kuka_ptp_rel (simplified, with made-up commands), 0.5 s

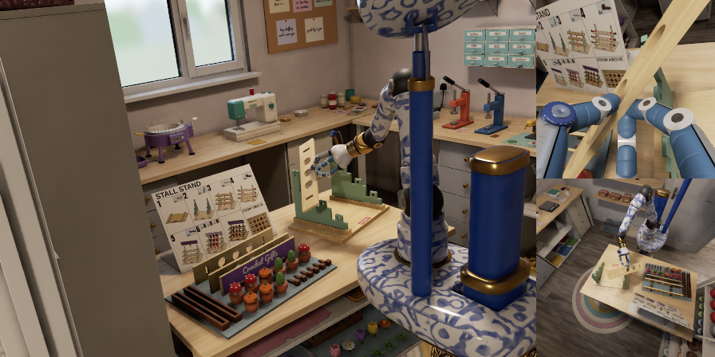R joints 37 21 11 117 85 48 20, 585 -46 1060, 71 51 -49, -5 -65 -76, 3, tips 0 -14 146, 4 5 145, -6 5 144. Torso joints 536. Base. Camera -789 1047 1661, 79 -51 -33, -57 -82 -10

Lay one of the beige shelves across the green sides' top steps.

PTP_REL {A1 10.02, A2 13.10, A3 1.80, A4 1.18, A5 22.63, A6 12.70, A7 -6.81}
GRIP(24.0)
